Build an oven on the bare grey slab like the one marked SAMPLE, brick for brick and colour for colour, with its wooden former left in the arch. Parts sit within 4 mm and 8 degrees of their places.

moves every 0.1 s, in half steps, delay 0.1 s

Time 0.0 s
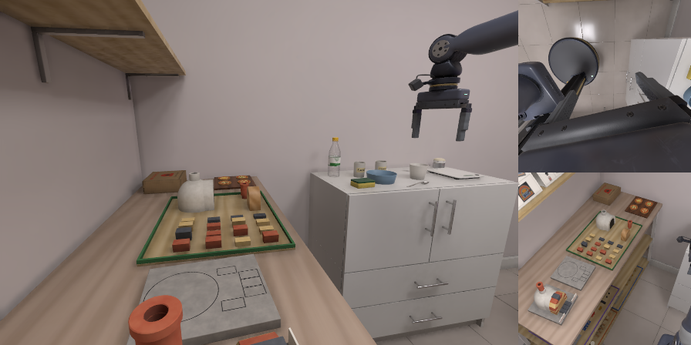C513 R626516427500600501458499591110e664441354

hold
B501498499
B505492498
R498500501 B511483496
B517474494
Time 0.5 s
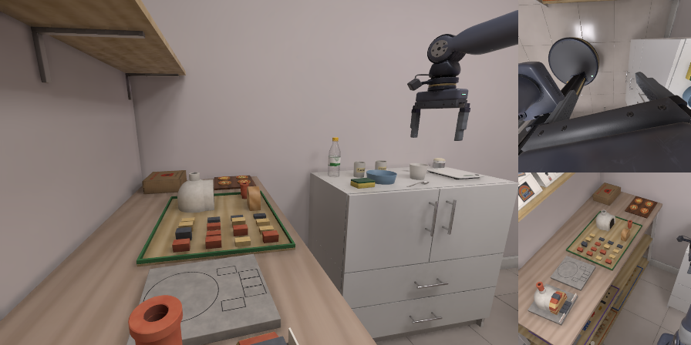C513 R623516430500600501459499591110e660441356

B521466491
B524460490
B528455488
B532450487
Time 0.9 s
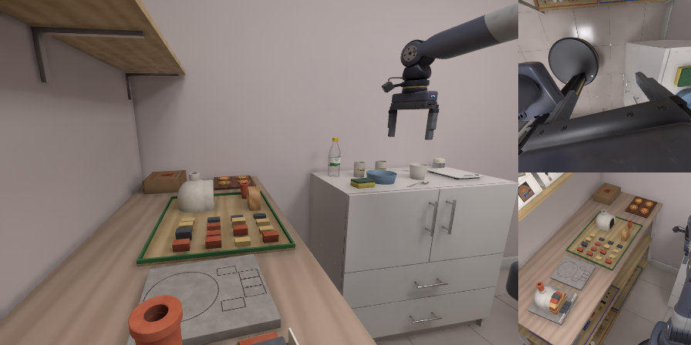C513 R609516443500600501462499592110e644441368

B533447486
B534444486
B535443486
B535443486
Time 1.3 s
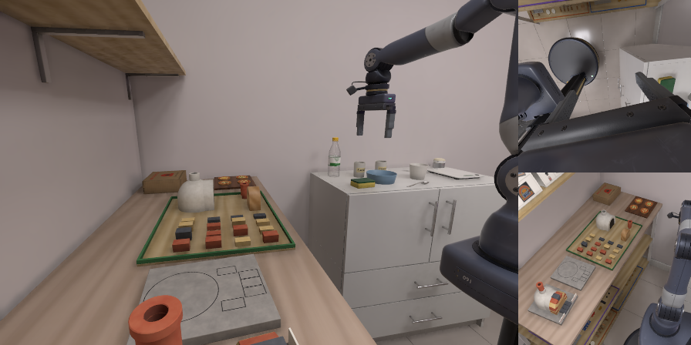C513 R590516462500600501466499594110e622441386

B534445486
B532449487
B529453488
B526458489
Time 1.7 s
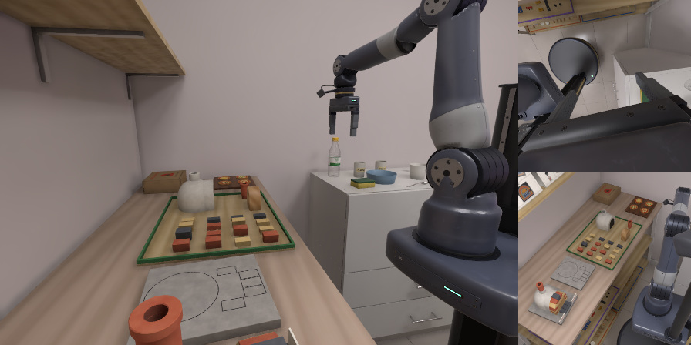C513 R572516482500600500470500595110e601441404

B522464490
B518471492
B514479495
B509487497
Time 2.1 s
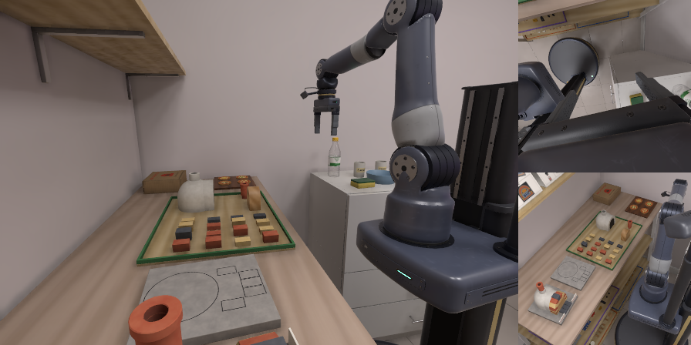C513 R562517493500600500472500596110e589441415

hold
hold
hold
hold
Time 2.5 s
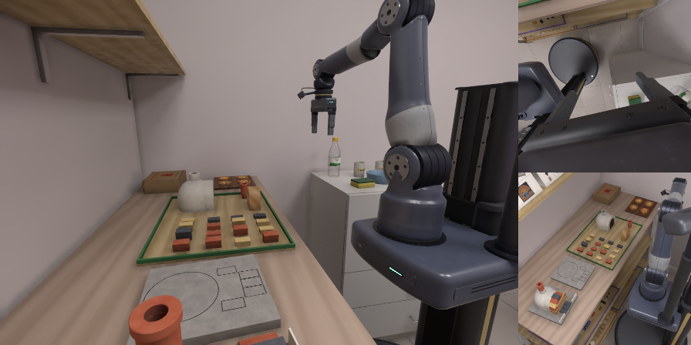C513 R562516494500600501472499596110e588441416

hold
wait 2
E510504
E532514
E555525
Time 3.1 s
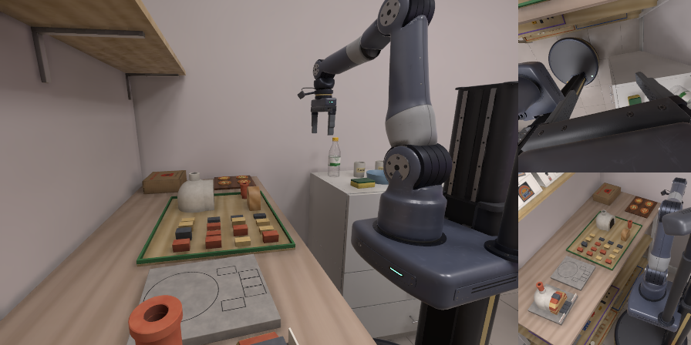C513 R561516494500600501472499596110e588441416

E565529
E553524
hold
hold
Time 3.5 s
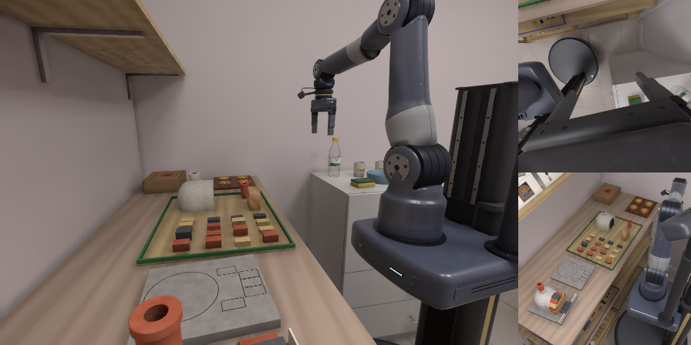C513 R561516494500600501472499596110e588441416

hold
hold
hold
hold
R498500498500498500460
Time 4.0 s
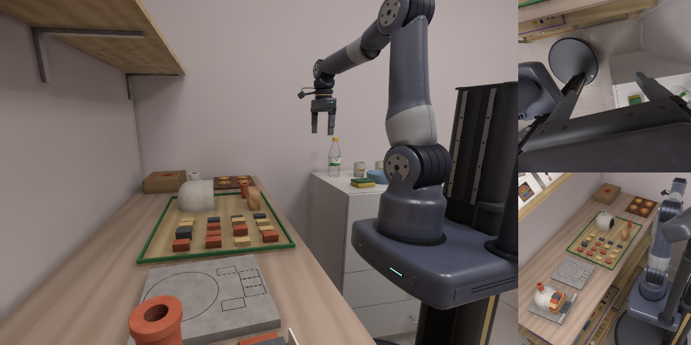C513 R561516494500600501472499596110e588441416

R490508490500494500460
R477516479500488500460
R462524467500478500460
R452532459500468500464
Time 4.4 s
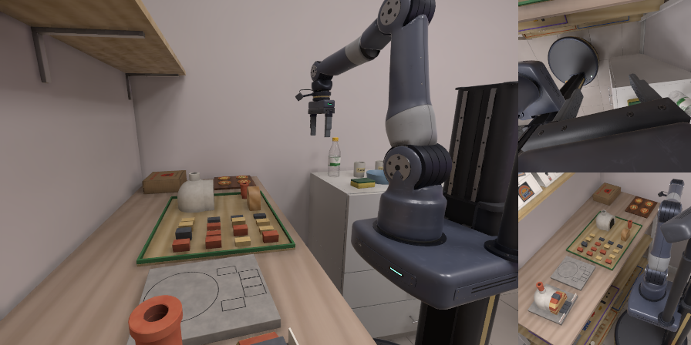C513 R557520490500600501463500593079e588441414

R447536454500464500500
R445536455500464500500
R445538453500464500500
R445538453500464500500
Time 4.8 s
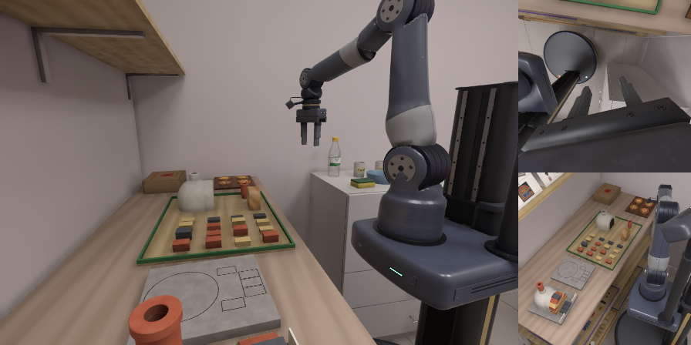C513 R545528480501600501439500579052e585441412

R445538453498464502500
R447538454498464502500
R447536454500464500500
R445536453500464500500
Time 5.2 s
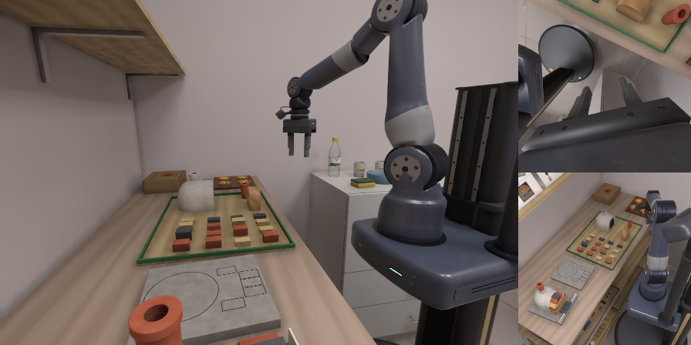C513 R532536470500600501420500559052e581441412

R445538455500466500500
R445538455500464500500
R447536454498464502500
R446538452498464502500
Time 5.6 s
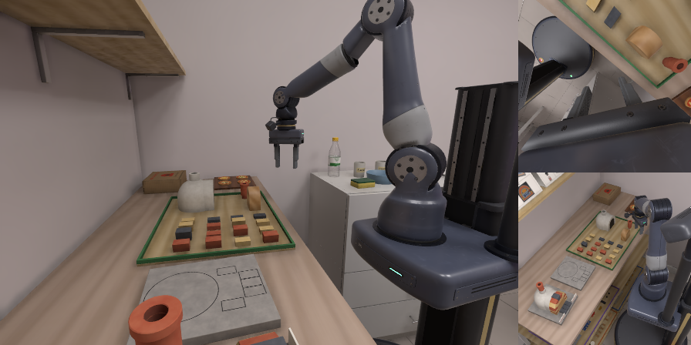C513 R520545460500600500406500535052e575443414

R447538454500464500500
R447536454500464500500
R445538455498464500500
R447536456498466502500
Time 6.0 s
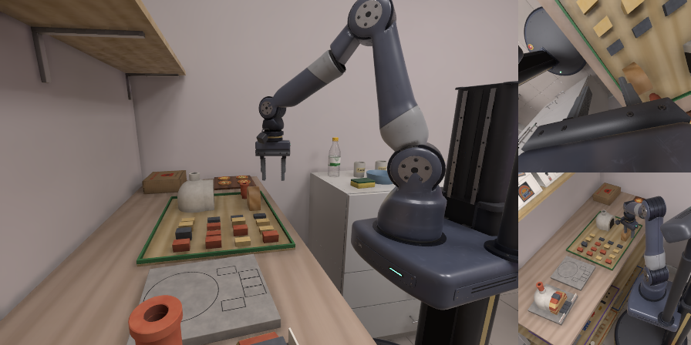C513 R508553450501600500400501509052e566445415

R450534458500466502500
R454530461500470500500
R464524469498480500500
R475518479498488502500
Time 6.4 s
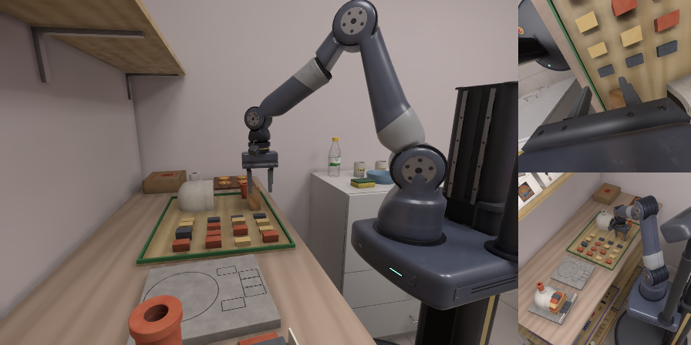C513 R498560442501600500401501487052e557449414

R487508488500494502500
R497502497
hold
hold
hold
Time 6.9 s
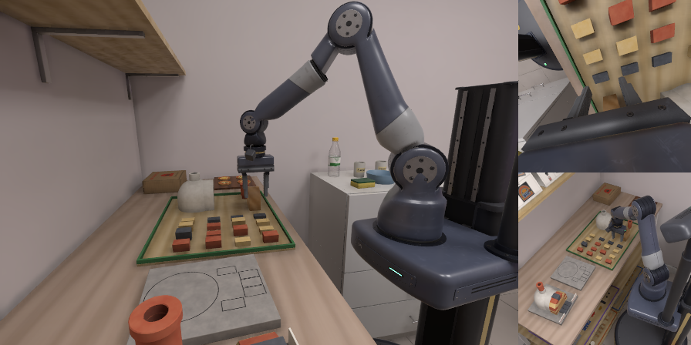C513 R496562441500600500401500484052e556449414

hold
R502498500
hold
R502498500
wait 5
R508514508500498500500
R514530515
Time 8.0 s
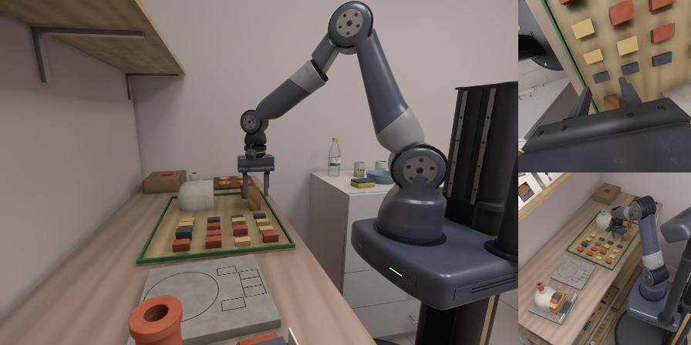C513 R496562441500600500401500484052e556449415

R514544515
R510554510
R505556505
R502552500
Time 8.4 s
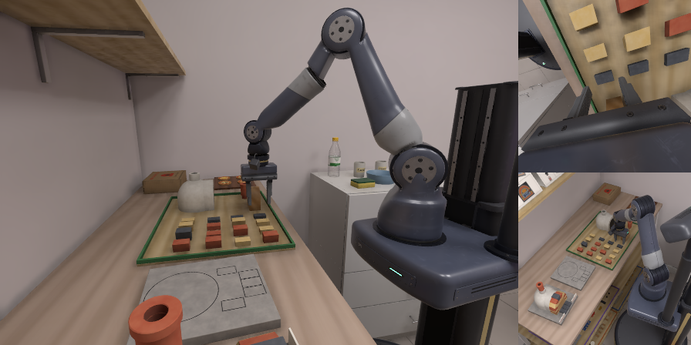C513 R499572444500600500401500483052e550453419

R502540498500498500500
R502526500
R502512500
R502502500
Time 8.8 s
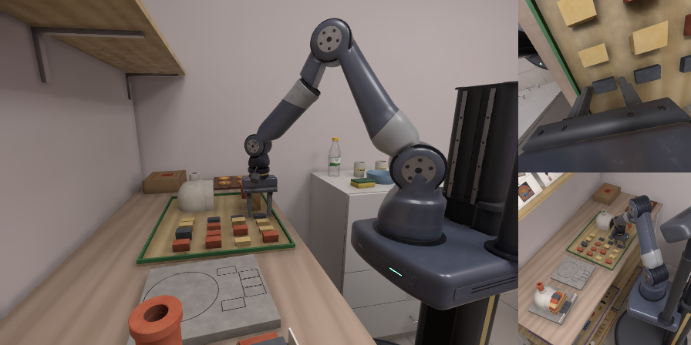C513 R499580444500600500402500483052e547456420

hold
hold
R500500500500500500483
hold
hold
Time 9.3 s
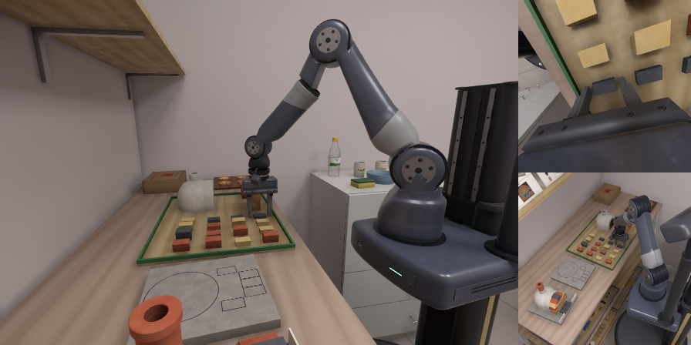C513 R499580443500600500402500483043e546456420

hold
hold
hold
R502498500500500500494
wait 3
R501482494
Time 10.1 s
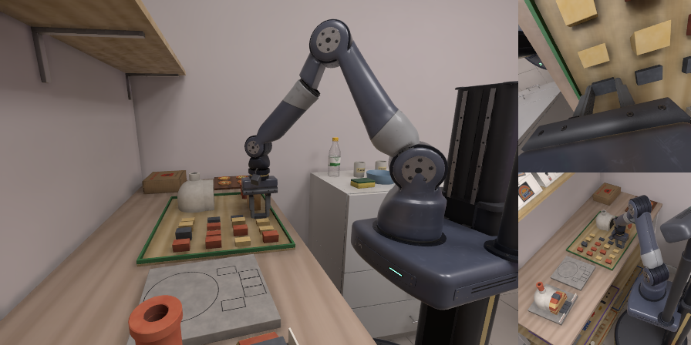C513 R499580443500600500402500483039e547456420

R500464480
R499458447
R496462419500498500500
R496474400
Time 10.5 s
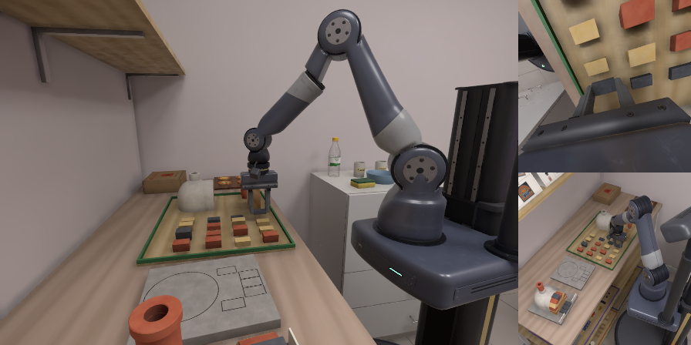C513 R498572433500600500402500482039e551451413

R497486394500498500500
R497494394500498500500
R495500393498496500500
R496502390
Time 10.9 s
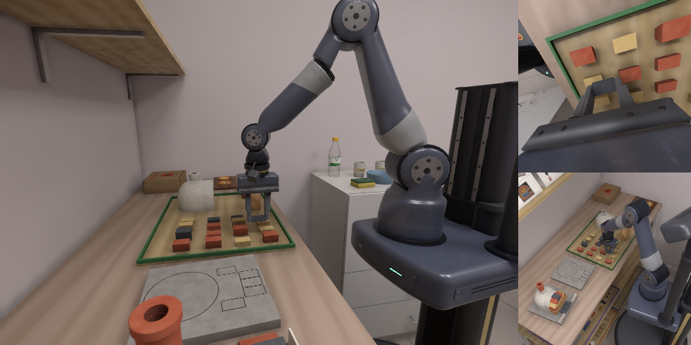C513 R497571409500600501402500480039e553449402

R497500392498498500500
R495500393
R495502393498498500500
R497502392500496500500
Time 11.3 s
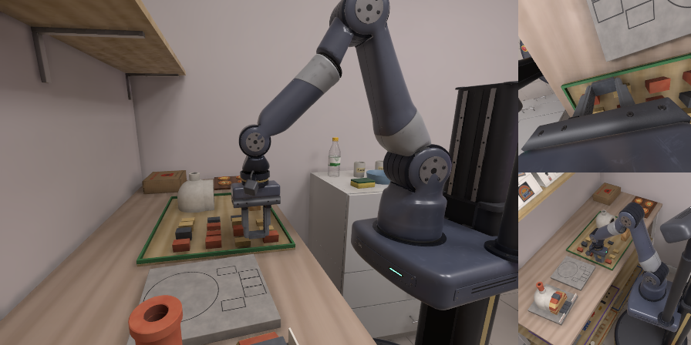C513 R496571385500600500402500479039e552450392

R497500392
R496500398498498500500
R496502409
R497502433498498498500
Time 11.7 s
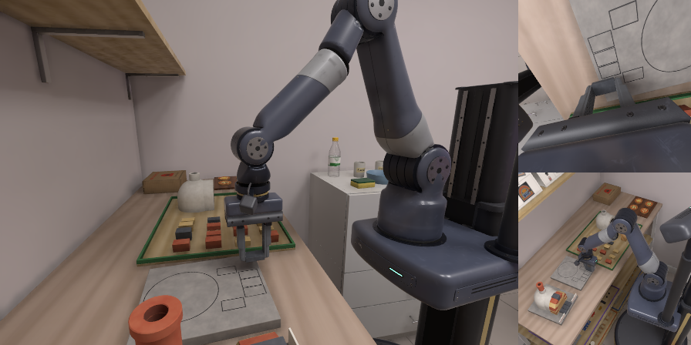C513 R495571363500600500403500477039e550452382

R497500458
R498498480
hold
hold
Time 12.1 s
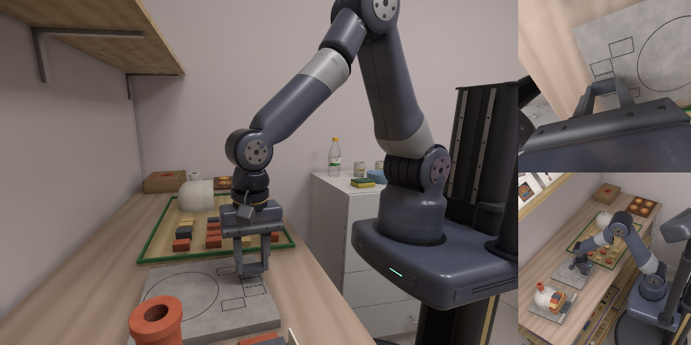C513 R494571356500600500403500476039e549453379

hold
hold
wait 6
R500510502500500502500
R498520500
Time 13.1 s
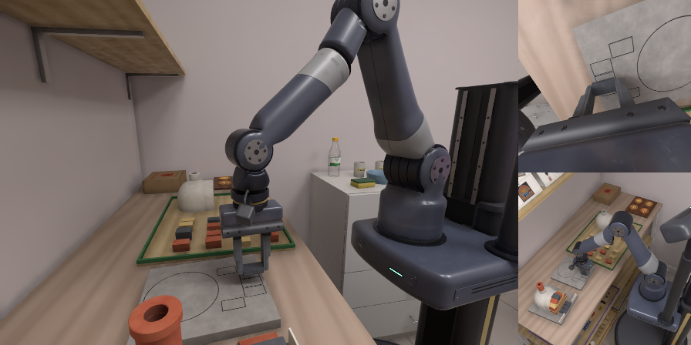C513 R494572357500600500403500476039e549453379

R498522498
R500518500
R500514502
R500508502
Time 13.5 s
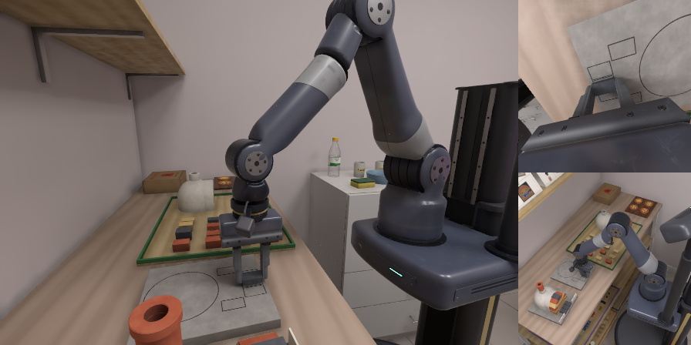C513 R494577356499600500403499476039e546455378

hold
R502500502
hold
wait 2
R500500502500500500513
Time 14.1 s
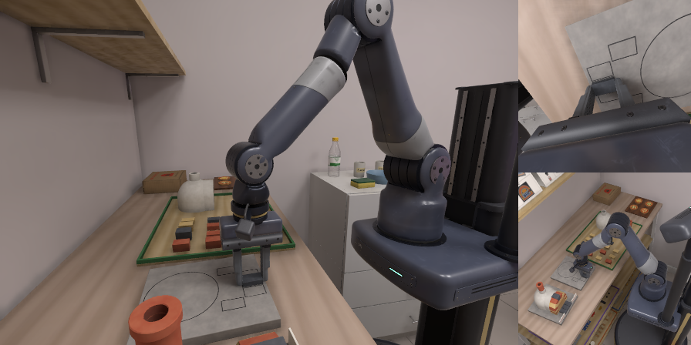C513 R494577356499600500403499476039e546455377

hold
hold
hold
hold
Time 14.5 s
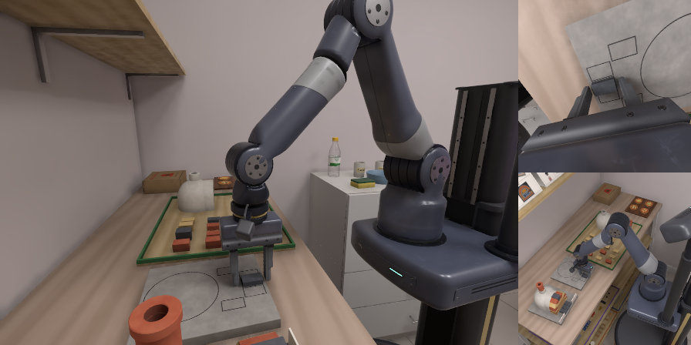C513 R494577357500600500403500476052e546456377

hold
R496484511
R490472527
R480470556500502500500
R469476581
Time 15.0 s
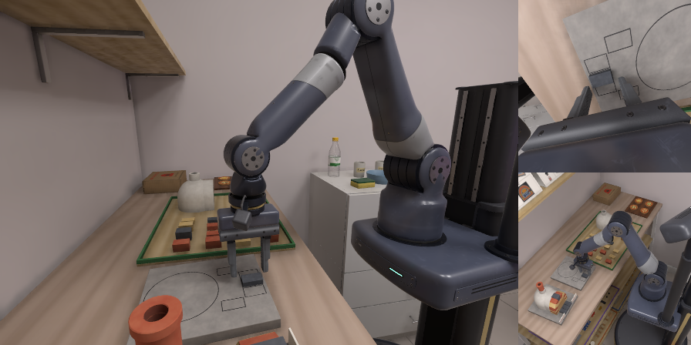C513 R491573363499600500403500477052e547454381

R463484594500502500500
R460492599
R461498601500502500500
R460500599500504500500
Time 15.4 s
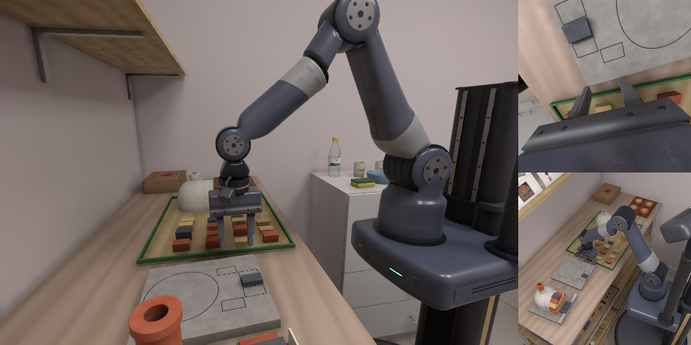C513 R483571384500600500402500478052e544454391

R462500598
R463500600502502502500
R462500598502502502500
R460500599500504500500
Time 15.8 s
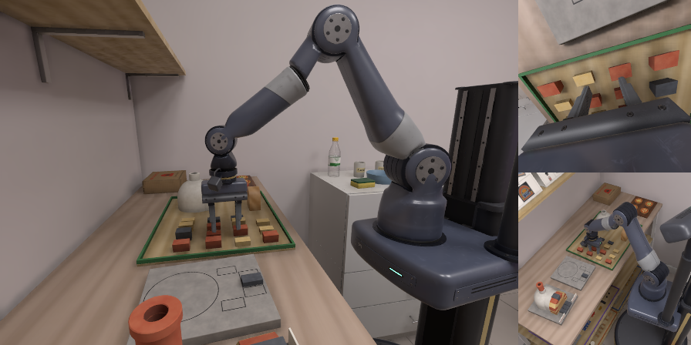C513 R474571406500600500402500480052e539458401

R460500599
R460500599
R463498592502502502500
R467498583
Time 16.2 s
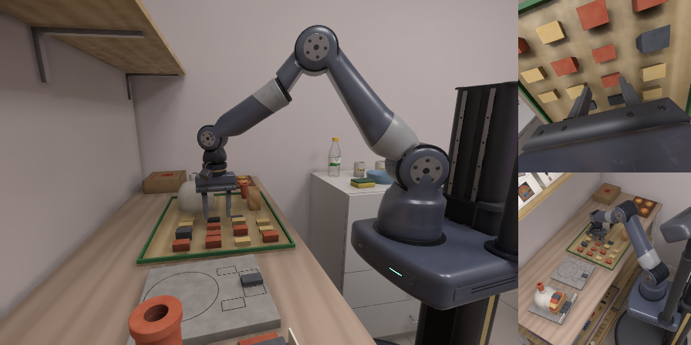C513 R465571428500600500402500482052e533464412

R477500562500502500500
R486500540500502500500
R494498518
hold
